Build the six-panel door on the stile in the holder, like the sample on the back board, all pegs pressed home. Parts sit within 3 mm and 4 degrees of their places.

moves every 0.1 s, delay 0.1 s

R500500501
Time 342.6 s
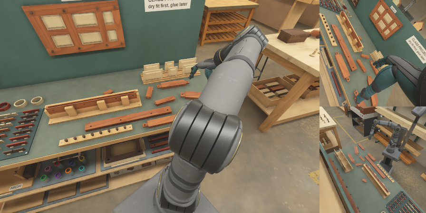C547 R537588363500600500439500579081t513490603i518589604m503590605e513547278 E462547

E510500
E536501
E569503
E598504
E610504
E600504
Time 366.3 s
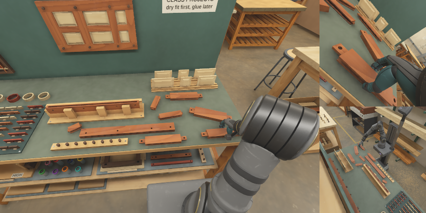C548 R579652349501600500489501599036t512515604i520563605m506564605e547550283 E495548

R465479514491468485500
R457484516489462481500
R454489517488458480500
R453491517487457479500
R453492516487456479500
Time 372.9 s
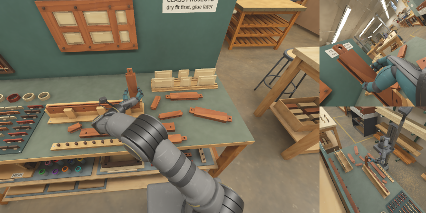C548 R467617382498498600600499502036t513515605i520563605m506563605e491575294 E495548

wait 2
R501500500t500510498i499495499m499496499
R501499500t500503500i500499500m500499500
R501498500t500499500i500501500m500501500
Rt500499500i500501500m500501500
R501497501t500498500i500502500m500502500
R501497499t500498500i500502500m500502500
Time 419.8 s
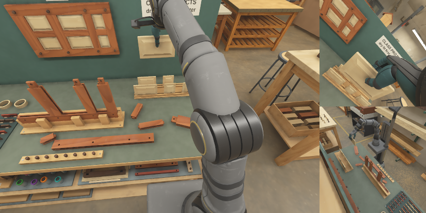C548 R494562386499598519492481598011t513528604i520551605m505551605e522551283 E495548

B493559500
B492565500
Ri498493498 B491569500
B490572500
B490573500
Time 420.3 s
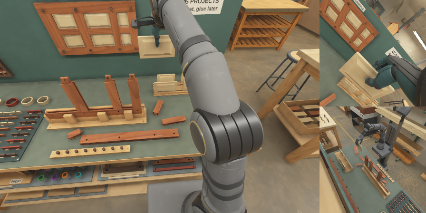C548 R486562383499598519493481598011t513528604i519551605m505551605e518551281 E495548

B491574500
B491574500
B491572500
B491568500
B492564500
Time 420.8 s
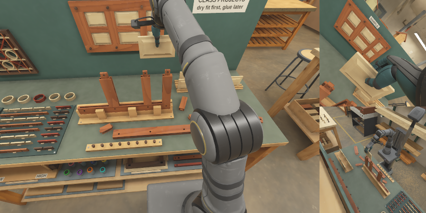C548 R490561385499598519491481598011t513528604i519551605m505551605e520550282 E495548

B493558500
B493551500
B494543500
B495536500
B497527500
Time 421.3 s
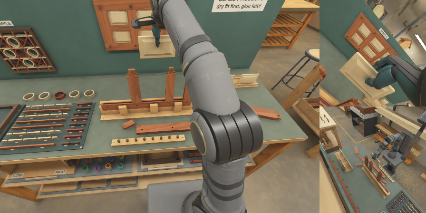C548 R492562385499598519493481598011t513528604i519551605m505551605e522551282 E495548

B498517500
hold
hold
hold
hold
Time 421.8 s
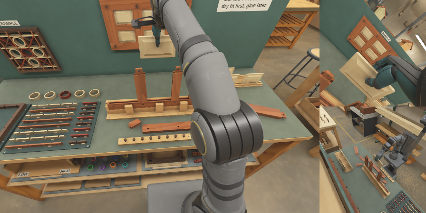C548 R499561386499598519492481598011t513528604i519551605m505551604e527550283 E495548

hold
R502506500501500501500
R504514501502499501500t501513496m501496499
R505524501503498502500
R505531501503498502500
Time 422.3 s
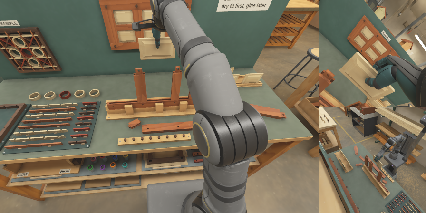C548 R499565386498598521491479597011t512528604i519551605m506552605e528549281 E495548

R504534500503498501500
R503534500
R501528500
R501521500
R501512500
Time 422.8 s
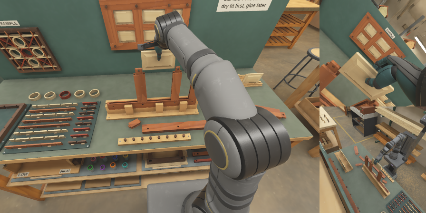C548 R499577387496597523490476597011t512528604i519551605m506552605e531548277 E495548

hold
hold
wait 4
R501500500500501501500
R502500499501503502500
R502502498501503503500
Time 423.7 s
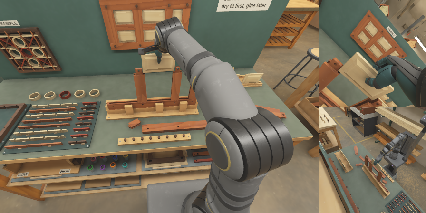C548 R500579386496597523490476597011t512528604i519551605m506552605e532548276 E495548

R502503498501503502500i500494498m499495498
R501505499
R502505500
R502505500
R501505500500500499500
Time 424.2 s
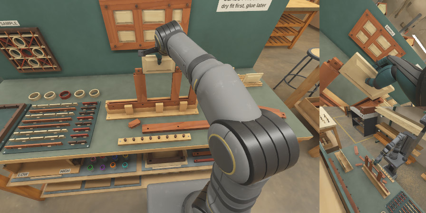C548 R500581386495597524494475597011t512528604i520551605m505552605e533548275 E495548

R500506500500500497500
R499505500
hold
hold
hold
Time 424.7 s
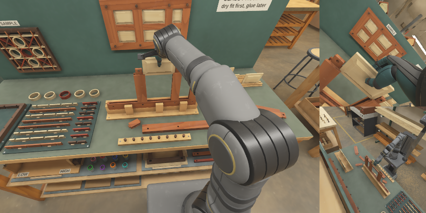C548 R500582386497597524493475597011t512528604i520551605m505552605e532548275 E495548

hold
R501508500
R500519500
R500536500
R500550500
R501560500t502512497m500494498
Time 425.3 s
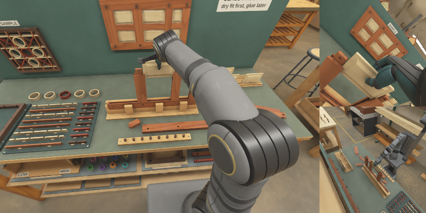C548 R500589386498597525493475597011t512528604i520551605m505552605e532548276 E495548

R501564500
R501565500
R501563500
R501554499
R501542499
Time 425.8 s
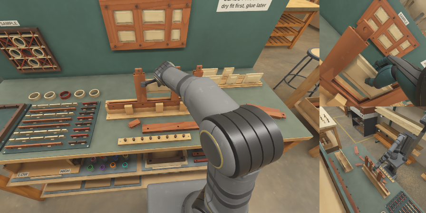C548 R500614386498597525493475597011t513527605i520551605m506551605e528549279 E495548

R501529499
R501520500t502510497i499495498m499496498
R500512500t500503499i500498499m500499499
R501507500t500499500i500501500m500501500
Rt500499500i500501500m500501500
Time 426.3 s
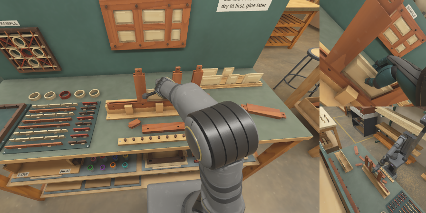C548 R500625385497597524493475597013t513526605i520552605m506552605e524550281 E495548

Rt500498500i500502500m500502500
Rt500498500i500503500m500503500
R500500501t500494500i500506500m500505500
Rt500494500i500507500m500506500
Ri500504500
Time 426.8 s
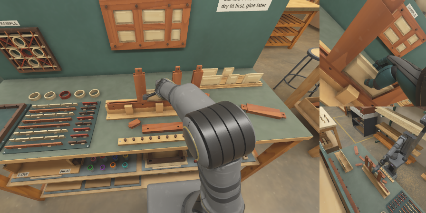C548 R500625385497597524493475597022t513522605i520557605m506557605e524551282 E495548

hold
R501499500
R501491500
R501481499
R502468492
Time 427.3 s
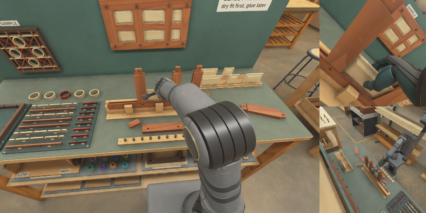C548 R500623385498597524493475597028t512519605i520559605m506560605e525550281 E495548

R504460481
R510464466498501500500
R520476456495503499500t500499500i500501500m500501500
R540494461488507498500t500493500i500507500m500507500
R561509473481512497500t500488500i500512500m500512500
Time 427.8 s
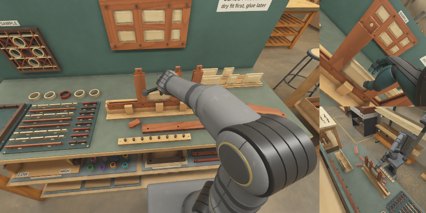C548 R505612374499598521495479598032t512517605i520561605m506562605e538547270 E495548

R576520487475515496500t500484500i500516500m500516500
R583525495473515496500t500484500i500516500m500515500
R585525502475514496500
R585524508478511496500
R582522513483508496500
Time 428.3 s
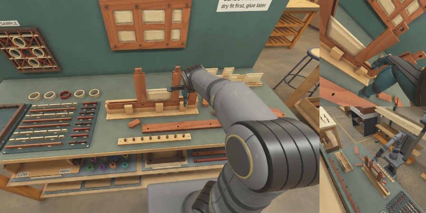C548 R537621370505599488514512598071t512498605i520581605m506581605e536547275 E495548

R578520517486505496500
R574518520490503496500e487519552
R571517523492501496500
R569516525495499497500
R569515527496497497500
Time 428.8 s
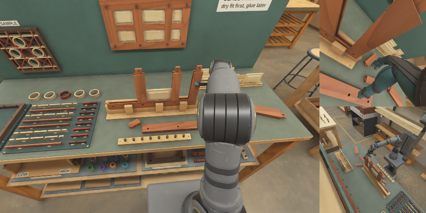C548 R566628377509596472520526595072t512497605i520582605m506581605e531555295 E495548

R570514528498497498500
R572514527499497498500
R576514524501498499500
R579515520503498500500
R582514514506500501500
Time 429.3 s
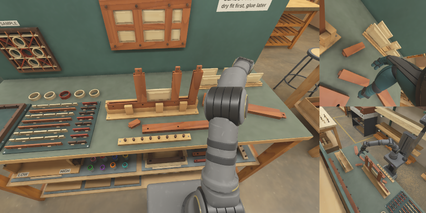C548 R594633388512595471517527595072t512497605i520582605m506581605e545568312 E495548

R585514508509502502500
R586513499513505503500
R586512491516507504500
R585512485518508505500
R582513482518508506500
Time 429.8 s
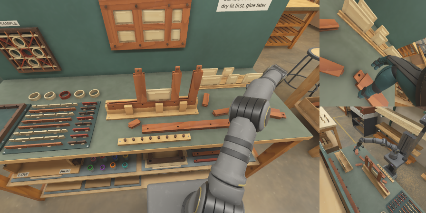C548 R631640388505599488522511597072t512497605i520582605m506581605e567581314 E495548

R567520484515507505500
R548528488511505504500
R527528493507503502500
R512523497
R504514499
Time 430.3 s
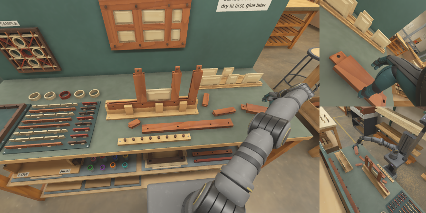C548 R646648384500600500528500596072t512497605i520582605m506581605e581592310 E495548

hold
hold
hold
hold
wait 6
R499507500
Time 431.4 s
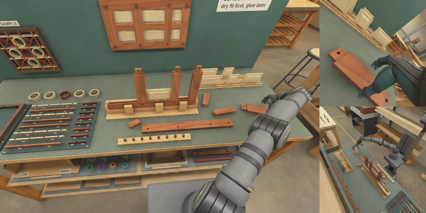C548 R646650384500600500528500596072t512497605i520582605m506581605e581593310 E495548

R499515500
R499520500
R500519500
R500513500500501500500
hold
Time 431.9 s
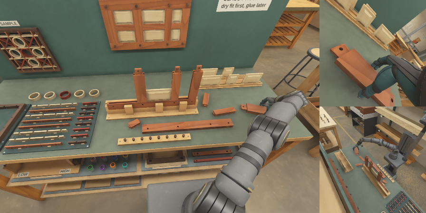C548 R646656384500600500528500596072t512497605i520582605m506581605e582595310 E495548

hold
Rt500501500i500497500m499497500
Rt500503500i500494500m499495500
Rm500495500
Rt500503500i500494500m500495500
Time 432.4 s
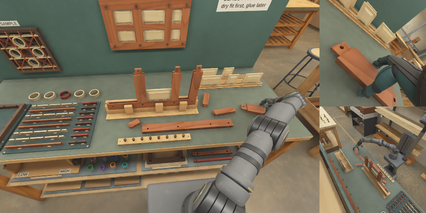C548 R646657384500600500528500596064t512500605i520576605m505576605e582595310 E495548

Rt500503499i500494500m500495500
Ri500494500m500495500
Rt500503500i500501500m500495500
Rt500505500i500502500m500495500
Rt500506500m500495500
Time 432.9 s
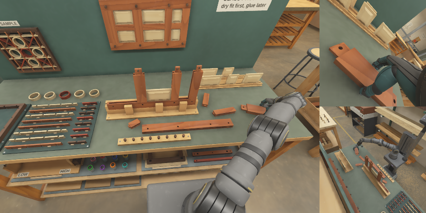C548 R646657384500600500528500596056t513504604i520573605m505570605e582595310 E495548

Rt500504500i500497500m500499500
Rt500508500i499494500m500496499
Rt500513500i499492500m500494499
Rt501514500m500493499
Rt501515499i500493499m500492498
Ri500493500
Rm500492499
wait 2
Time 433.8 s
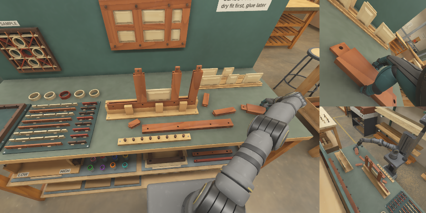C548 R646657384500600500528500596052t513506604i520570605m506569605e582595310 E495548

R500491500
R497481500499498500500
R486470495494490497500e488480502
R472464490488480494500
R458463485482470491500
R449466481479464490500
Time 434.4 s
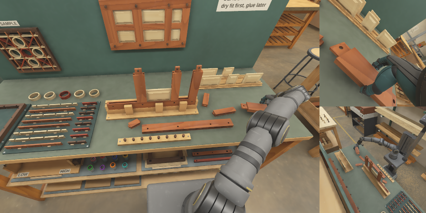C548 R640647382506599491513508599052t513506604i520570606m506569605e577587311 E495548

R444469479477460489500
R442471477476459488500
R441471477475458488500
R440472477474458488500
R440473477474458488500
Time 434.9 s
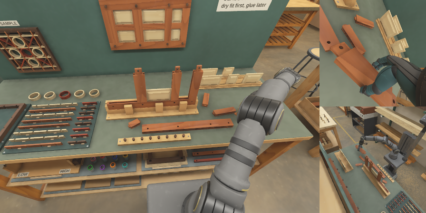C548 R619635372532590471465540585052t513506604i520570606m506569605e562571309 E495548

R438474477475458488500
R437475478475458487500
R435475479476458487500
R434477481476458486500
R432479482477458486500
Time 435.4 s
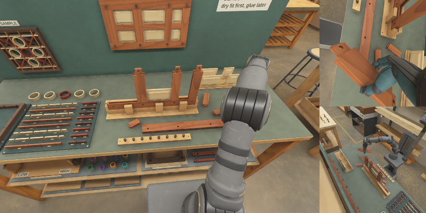C548 R595625364564571472439570538052t513506604i520570606m506569605e545559303 E495548

R430480484478458485500
R427482485478458485500
R425483487479458484500
R423485489479457483500
R421487491481457483500
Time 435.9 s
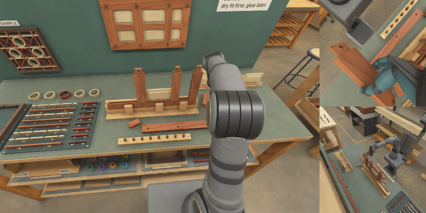C548 R568618359586550499450585481052t513506604i520570606m506569605e534553292 E495548

R419488493482457483500
R417490496483458483500
R416491498484457482500e472502495
R415492500485458481500
R415492501486458480500
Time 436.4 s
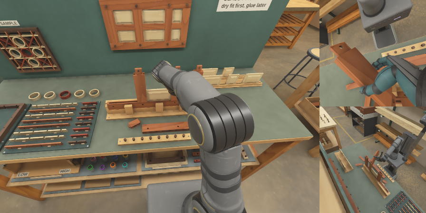C548 R535613358585533541495583444052t513506604i520570606m506569605e524552288 E495548

R414492502487460478500
R415491503488461477500
R415491505489462475500
R416491507491463474500
R416491509493464472500
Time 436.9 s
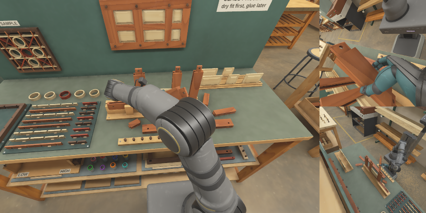C548 R500609361561519577551565444052t513506604i520570606m506569605e510559290 E495548

R417491510495465470500
R417491512497466469500
R418491514499467468500
R418490515501467468500
R419490517502467468500
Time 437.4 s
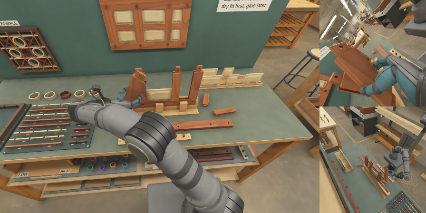C548 R466606366525505597591532475052t513506604i520570606m506569605e494572291 E495548

R425492521502469470500
R434495526502473474500
R454503531501481482500
R474510532501489490500
R490514526
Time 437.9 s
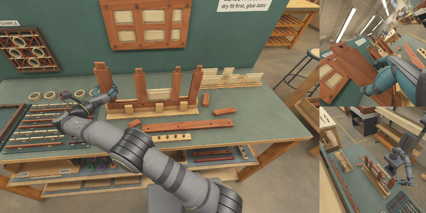C548 R441605375493501600600501507052t513506604i520570606m506569605e484587291 E495548

R498513517
R501509508
R502504503
hold
hold
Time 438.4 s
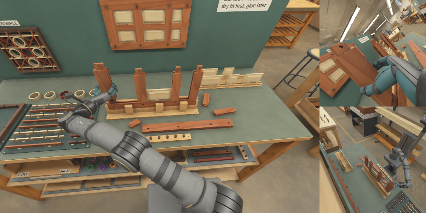C548 R440609380492500600600500508052t513506604i520570606m506569605e483592293 E495548

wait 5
R502499500
hold
hold
hold
hold
R502500500499501500500
R502501500497501500500
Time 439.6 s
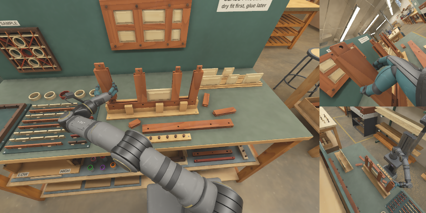C548 R440609380492500600600500508052t513506604i520570606m506569605e484591293 E495548

R502503500
R502505500
R502506500
R501507500
R501507500
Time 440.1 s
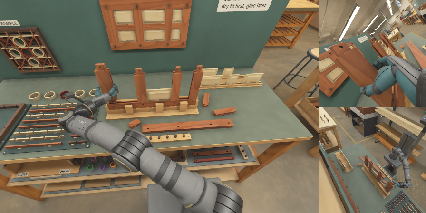C548 R441610379492503600600500508052t513506604i520570606m506569605e484592293 E495548

R501507500
R501507500
R501507500
R501508500
R501507500
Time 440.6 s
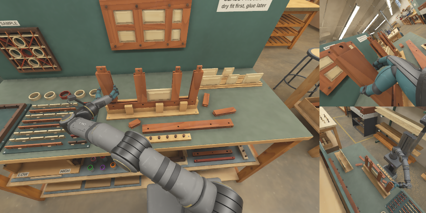C548 R440614379492503600600500508052t513506604i520570606m506569605e483593294 E495548

R501507500
R501507500
R501507500
R502506500
hold
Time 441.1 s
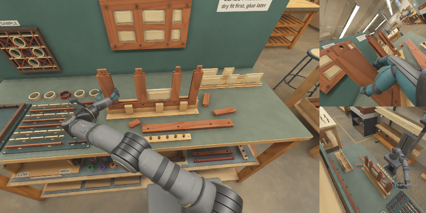C548 R440617379492503600600500508052t513506604i520570606m506569605e483595294 E495548

hold
R501501501
Rt499515499m499493499
hold
hold
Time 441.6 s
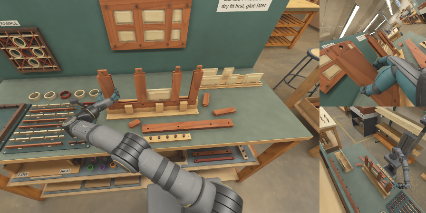C548 R440617379492503600600500508053t513505604i520570605m505569605e483595294 E495548

R501499500t499513499i500494499m499494499
Rt500505500i500498500m500498500
R501498500t500499500i500501500m500501500
Rt500499500
R501497501t500499500i500502500m500502500
R501497499t500498500i500502500m500502500
R502497491t500496500i500505500m500505500
R503497482501500502500t500504500i500497500m500497500
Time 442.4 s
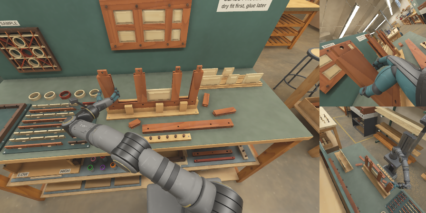C548 R441616379492503600600500508059t513502604i520574605m506573605e483594293 E495548

R506493477503500510500t500511500i500490500m500490500
R510489478506501520500t500512500i500489500m500488500
R514485485510501532500t500512500i500490500m500503500
R516482493512501540500t500509500
R517481500514502545500t500503500
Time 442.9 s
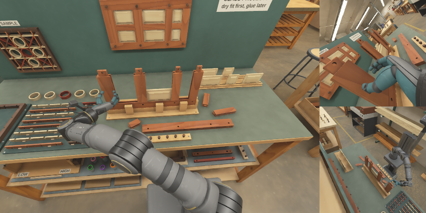C548 R445611372494490599594532509036t513517605i520560606m506571606e486583290 E495548

R518480504514502547500t500503500
R517480505515502547500t500503499i499497499m500494499
R517479505515502547500t500501500i499500500m500497500
R517479505515501547500t500501500m500493500
R516479505514501548500i500501500m500495500
